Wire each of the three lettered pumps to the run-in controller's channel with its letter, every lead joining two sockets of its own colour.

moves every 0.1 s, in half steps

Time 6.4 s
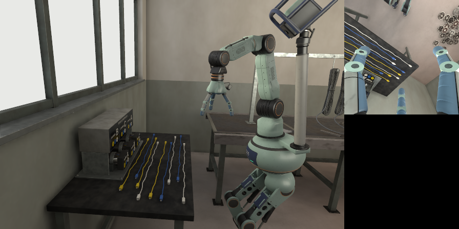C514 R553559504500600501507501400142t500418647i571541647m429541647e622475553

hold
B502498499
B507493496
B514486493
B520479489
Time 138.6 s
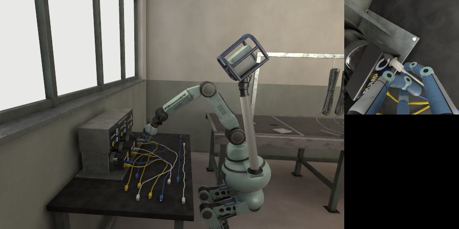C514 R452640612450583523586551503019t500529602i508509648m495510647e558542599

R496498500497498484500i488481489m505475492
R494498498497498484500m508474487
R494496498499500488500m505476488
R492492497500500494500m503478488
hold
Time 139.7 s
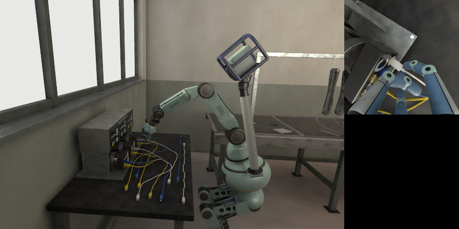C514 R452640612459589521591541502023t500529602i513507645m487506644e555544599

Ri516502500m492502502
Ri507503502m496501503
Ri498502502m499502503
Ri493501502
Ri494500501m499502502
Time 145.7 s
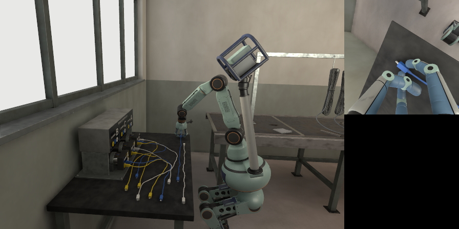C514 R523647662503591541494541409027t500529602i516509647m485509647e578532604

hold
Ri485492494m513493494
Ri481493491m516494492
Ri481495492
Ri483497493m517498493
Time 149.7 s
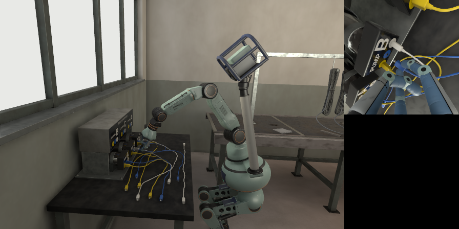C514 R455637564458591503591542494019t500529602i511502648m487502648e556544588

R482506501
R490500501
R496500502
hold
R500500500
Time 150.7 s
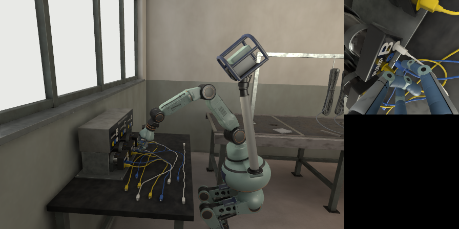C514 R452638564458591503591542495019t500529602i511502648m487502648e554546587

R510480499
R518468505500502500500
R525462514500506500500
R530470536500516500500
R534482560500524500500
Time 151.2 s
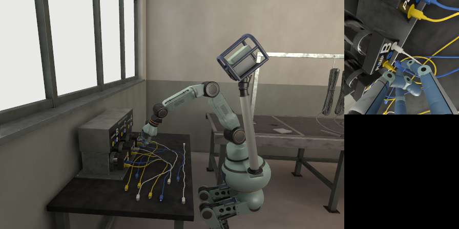C514 R458630568458591505590542490019t500529602i511502648m487502648e561541590

R537490578500530498500
R538496588500534498500
R538500592500536498500
R538500594500536500500
R540500592500534500500
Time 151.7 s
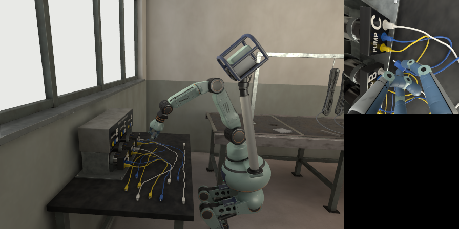C514 R468629591462591517583542462019t500529602i511502648m487502648e570535595

R542500589500534498500
R548504587502536498500
R554506585502536498500
R559508580502536498500
R561510578500536500500
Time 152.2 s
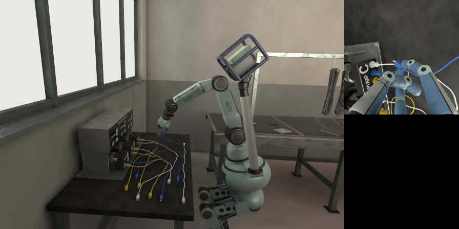C514 R482630615470591528567541438019t500529602i511502648m487502648e578532599

R563510578500536500500
R563508576500536498500
R563508578502536498500
R561510578502536498500
R561510578500536498500
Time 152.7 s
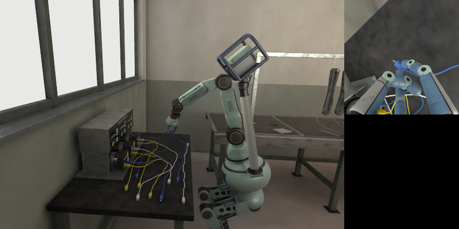C514 R499633636481591536542541419019t500529602i511502648m487502648e585530600

R561508576500536500500
R563508578500536500500
R563510578502534498500
R559512572502534498500
R550514563500532498500
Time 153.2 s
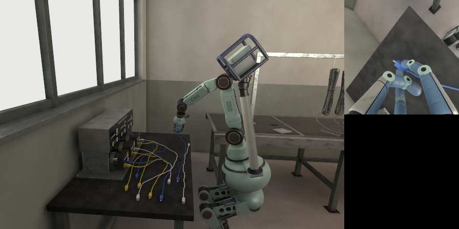C514 R516635657493591540514541410019t500529602i511502648m487502648e586529600

R535524544500526500500
R518532525502520500500
R507536510502518498500
R500536502500514498500
R500530500500510500500
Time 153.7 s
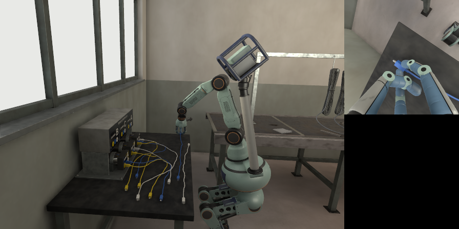C514 R522643663502591540497540409019t500529602i511502648m487502648e580532604

R500518500500506500500
R500508500
hold
hold
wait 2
Ri511506499m489507499
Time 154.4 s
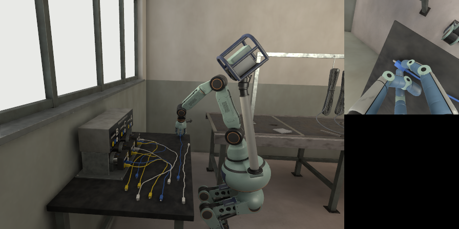C514 R522646663503591540494540409019t500529602i511502648m487502648e578532605

Rm489506499
Ri511506499m489506499
Ri512508499m487508499
Ri512510500m490509500
Ri508508501m494508501
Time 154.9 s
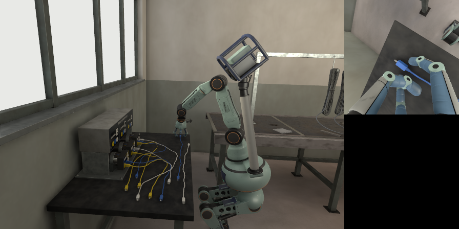C514 R522646663503591540494540409045t500529602i528513646m471513646e578532605

Ri504505501m498505501
Rm500502500
Ri500501500
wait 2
R500494498500502502500
R498484494
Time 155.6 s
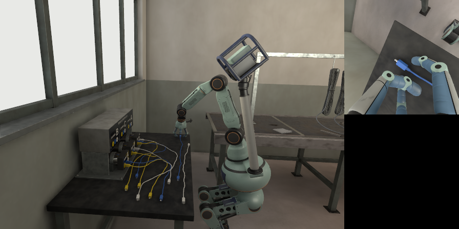C514 R522645663502591540493540409048t500529602i530516647m470516647e578532604

R497476484
R496472476
R498476474
R499482480
R499492488
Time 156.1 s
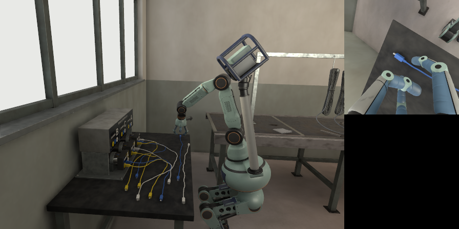C514 R521639658502591541493541409048t500529602i530516647m470516647e583530602

hold
hold
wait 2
Ri487493500m513493500
hold
hold
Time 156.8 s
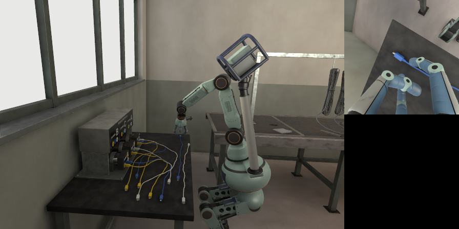C514 R521639657502591540493541409036t500529602i522512647m478512647e583530601

hold
hold
hold
hold
hold
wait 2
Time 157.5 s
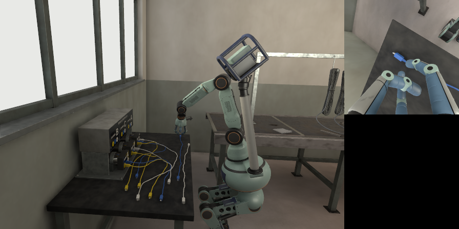C514 R521639657502591540493541409029t500529602i517509647m483509647e583530601

R503506510500498500500
R503514520
R504524528500498498500
R504528530502496498500
R502524524
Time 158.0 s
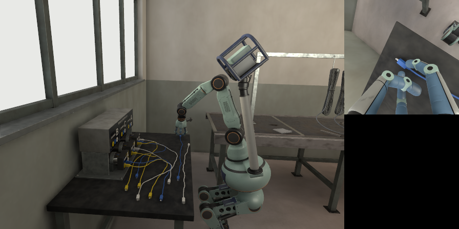C514 R522644663502591541496541409029t500529602i517509647m483509647e580532604

R501518512
R500512506
R502510504
hold
hold
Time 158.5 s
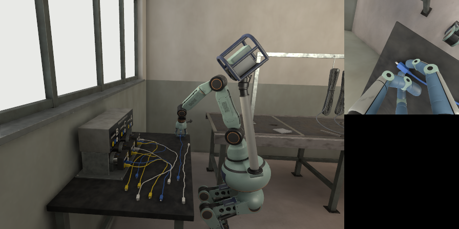C514 R522647665502591541496541409029t500529602i517509647m483509647e577532605

hold
hold
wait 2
Ri492495500m508496500
Ri487493497m513493497
hold
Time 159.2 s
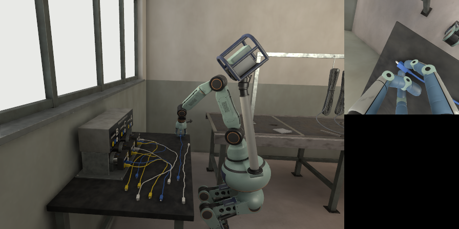C514 R522647665502591541496541409022t500529602i513506647m487507647e577532605

Ri486493495m514493495
Ri484494493m518493492
hold
Ri484498493m517497493
hold
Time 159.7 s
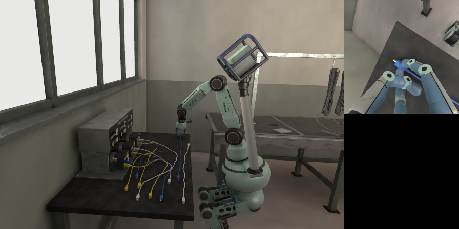C514 R522647665502591541496541409019t500529602i512501648m489501647e577532605

Ri483499493
hold
hold
R498494500
R496484498500498500500
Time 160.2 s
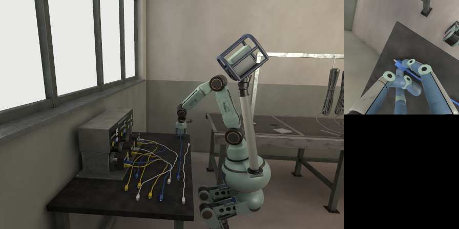C514 R522646665502591541496541409019t500529602i512502648m489502648e578532605

R491468493500494500500
R483450487500488500500
R470434478500480500500
R458424471500474500500
R449422461500470500500
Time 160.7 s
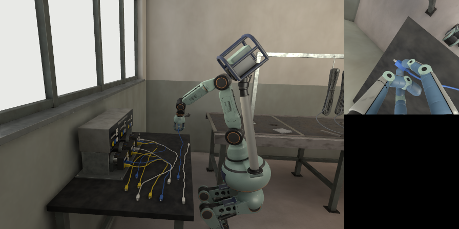C514 R515632660496591541509541409019t500529602i512502648m489502648e585530601

R443426456500468500500
R439430450500468500500
R436434448500468500500
R438444440500468502500
R444458434500468502500
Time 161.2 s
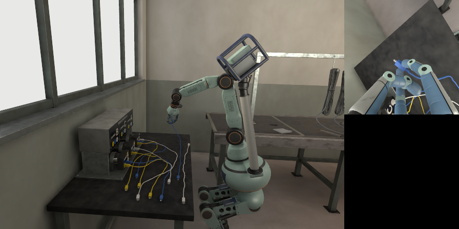C514 R499614646484591539535542416019t500529602i512502648m489502648e588529599

R451472421500468502500
R458486413500468500500
R464498404500466500500
R467504400500468502500
R469506400498468502500
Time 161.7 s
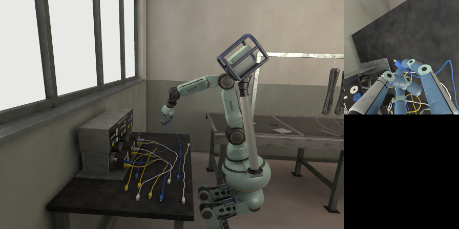C514 R487610622473590533558543431019t500529602i512502648m489502648e588529599

R469508400498468500500
R467512400500468500500
R464518402500468502500
R462526408498468502500
R460534412498468500500
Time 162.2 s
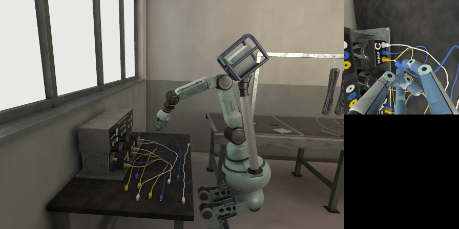C514 R477614596464590524576543451019t500529602i512502648m489502648e581531597

R456540415500468500500
R454544415498466502500
R454546415498466502500
R457546419498468502500
R455548431500470502500
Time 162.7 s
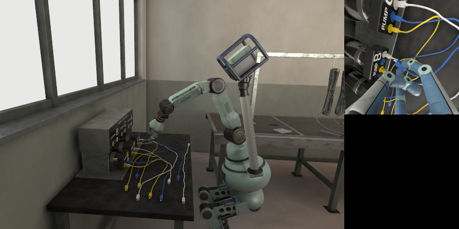C514 R465626572458590512587543476019t500529602i512502648m489502648e568537592

R456548445500472502500
R460544465498478502500
R463536482498482502500
R466524496498488502500
R474516502500494500500
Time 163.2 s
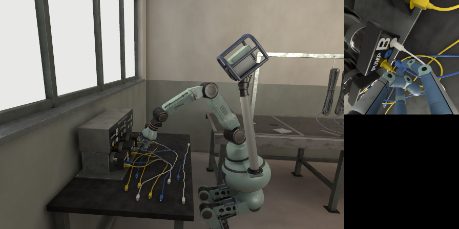C514 R455636563456590503589544493019t500529602i512502648m489502648e557544588

R482506501
R490502501
hold
hold
R500500500
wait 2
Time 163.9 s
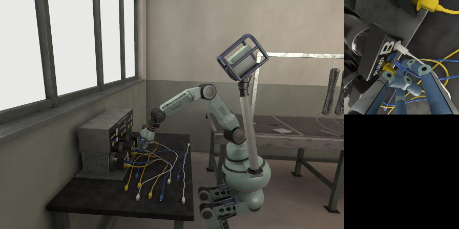C514 R452637563456590503590544494019t500529602i512502648m489502648e555545587

R494502500500496498500
R488504501500490496500
R486506503500490496500
R486504503
R486498501500498498500
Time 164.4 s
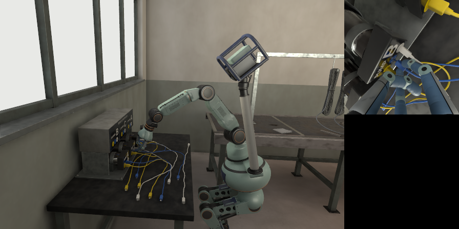C514 R450638564458591501591542499019t500529602i512502648m489502648e553547587

R486496501
R486498501
R486500501
hold
hold
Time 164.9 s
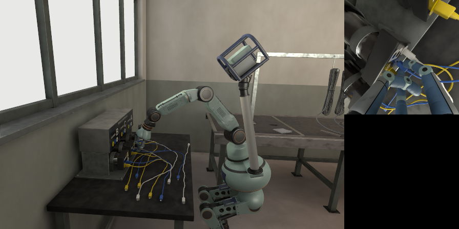C514 R447638564459591500591541499020t500529602i512505649m489505649e551549587

R498502500
R502504500
R502504498
hold
hold
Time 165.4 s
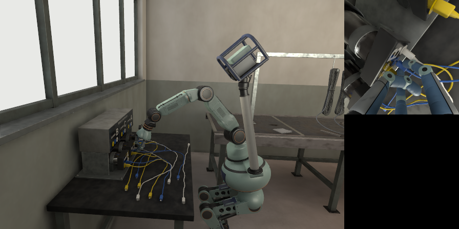C514 R448638564459591500591541499020t500529602i512504648m489504648e551548587

hold
Ri506503500m492505500
Ri509505500m488507500
Ri511507500m489506499
Ri512506501m493504500
Ri511504503m499500501
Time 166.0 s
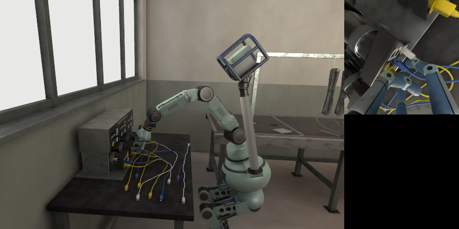C514 R448638564459591500591541499032t500529602i518510647m479510647e551548587

Ri507498504m505496502
Ri498491502m510492501
Ri493486500m510492500
Ri493485499m504497499
R498500502i492485497m499502500
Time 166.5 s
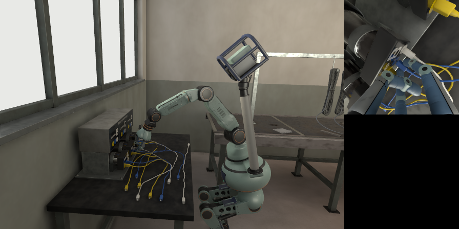C514 R448638564459591500591541499022t500529602i515501650m487503649e551548587

Ri494493496m495505499
Ri496504497m493507499
Ri504518501m495505499
Ri501523500m498502500
Ri504520499m502498500
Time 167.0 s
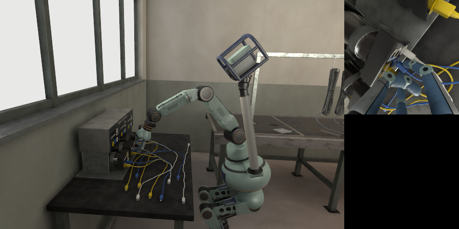C514 R448638564459591500591541499028t500529602i513509648m481510648e551548587

R502500498i504504499m503499500
Ri504495500m502500499
Ri502492500
Rm500501499
hold
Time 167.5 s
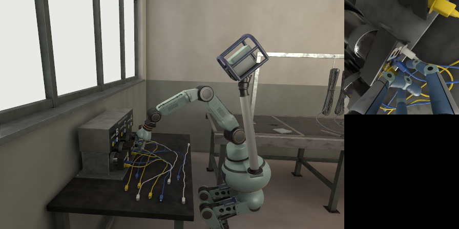C514 R448638564459591500591541499029t500529602i517510647m483509647e551548587

R502500500500502504500
R508502499501504510500
R514504499501504514500
R518508499501506518500
R518508499501506518500
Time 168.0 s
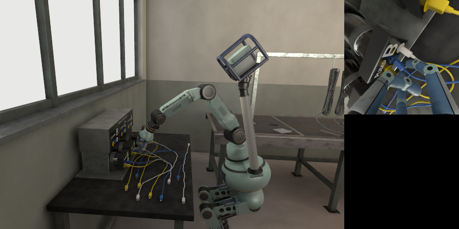C514 R450639564450587503586550496029t500529602i516510647m483509647e555545587

R514508499501504514500
R508504499501502508500
R504504500
hold
hold
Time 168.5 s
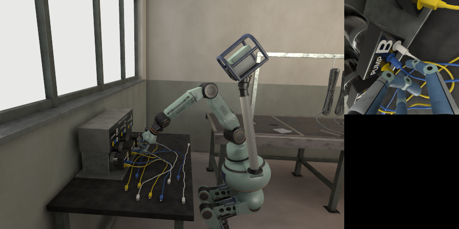C514 R452640563444583504583556495028t500529602i516509647m483509647e557543587

R500500500
Ri488493497m513493497
hold
hold
Ri492496498m508496498
Ri488494496m512494495
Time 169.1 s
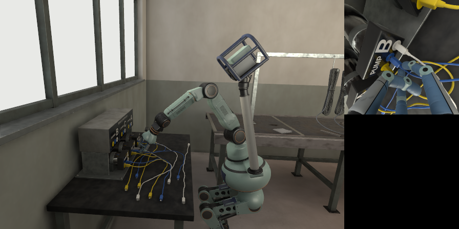C514 R452640563444583504583556495016t500529602i509504646m491505647e557543587

Ri483493493m516492492
Ri480492489m520491488
Ri477491484m523490484
Ri477493485m524492484
hold
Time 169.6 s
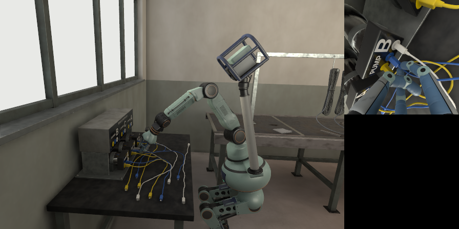C514 R453640563445583504583556495014t500529602i507501646m492501646e558543587

hold
R490500501
R486500501
R480498501
R476498502
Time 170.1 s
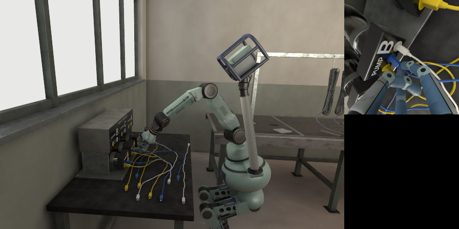C514 R451640563445583504583555495014t500529602i507503646m492503646e557544587

R474498502
R472496500i494498495m507498495
R474498500i490495492m510495492
R480498501498500500500i489490490m513489489
R486500501497500490500i484483487m516483487
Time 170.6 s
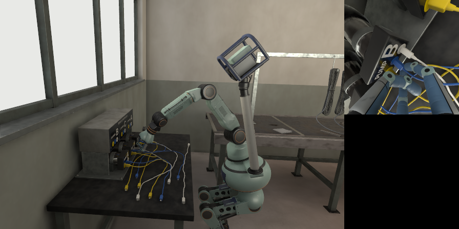C514 R449640563447584503584554494020t500529602i509510646m492509645e555546587

R492500501499500484500m513480489
R494500500499500482500m511478490
R496498500499500486500
R494496500499500492500
hold
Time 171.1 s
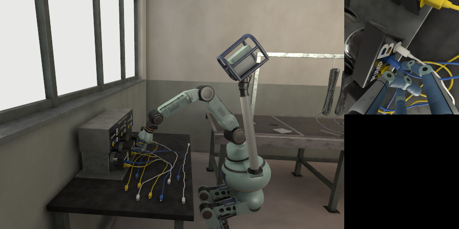C514 R450641563458591503591542494014t500529602i509502645m492501645e552548586

hold
hold
Ri500500498m491505500
Ri511506499m490506499
Rm489506499
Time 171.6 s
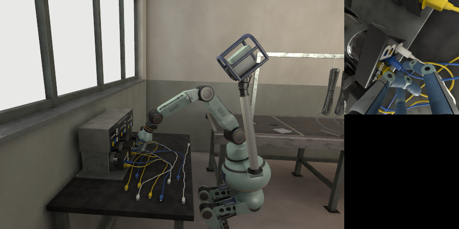C514 R449640563458591503590542494023t500529602i513505644m485504644e552548586

Ri512504498m489506498
Ri507504500m496503501
Ri502502502m496504504
Ri499501504m501501504
Ri494499503m504499503
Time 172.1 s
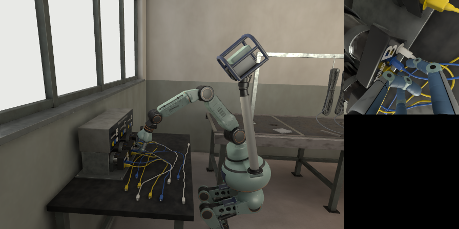C514 R449640563458591503590542494030t500529602i519508645m482508645e551548586

Ri492498503m505498503
Ri495498501m504497502
Ri500500499m501500500
Ri503502499m499502499
Rm498502499
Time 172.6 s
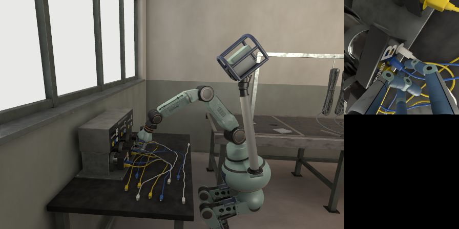C514 R449640563458591503590542494026t500529602i515508646m485507647e551548586

Rm498502500
R500496500
R504490500m499502500
R510482499i500501501
R518472501500502500500
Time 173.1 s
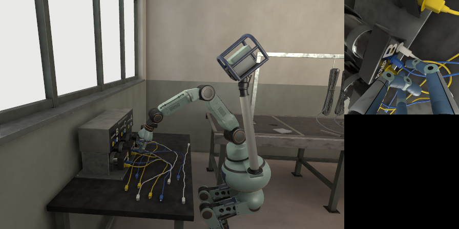C514 R450637563458591503590542494028t500529602i517509646m484509647e553547587

R526468506500506500500
R537470516498514500500
R548480525498522498500
R554488533500528498500
R559494538500534498500
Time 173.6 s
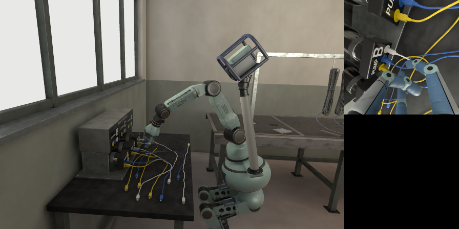C514 R462631570459591510588542477028t500529602i516510647m484510647e562540590

R561498542500536498500
R561498542500536498500
R561498542502536498500
R561500542502538498500
R561500542500538498500
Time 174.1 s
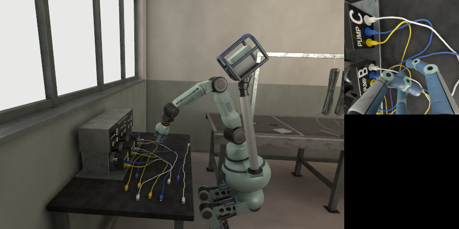C514 R479631582465591523575542448029t500529602i516510647m484510647e573534593

R561502542500536498500
R561502542500536498500
R563504542500538498500
R563504542500538498500
R563504542500538498500
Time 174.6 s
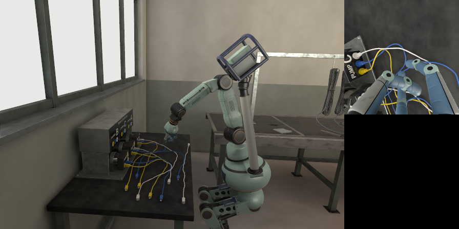C514 R496631593476591533553541426029t500529602i516510647m484510647e582530597

R563506542500536498500
R563506542500536498500
R561504542500538498500
R563504542500538498500
R563504542500538500500
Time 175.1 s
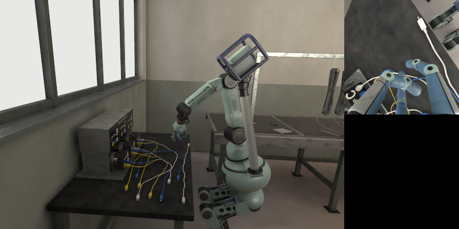C514 R514633605489591539525541412028t500529602i516510647m484510647e591528599

R559506540500536500500
R553512537500536498500
R542518529500532498500
R529522520500528498500
R517522513500522500500
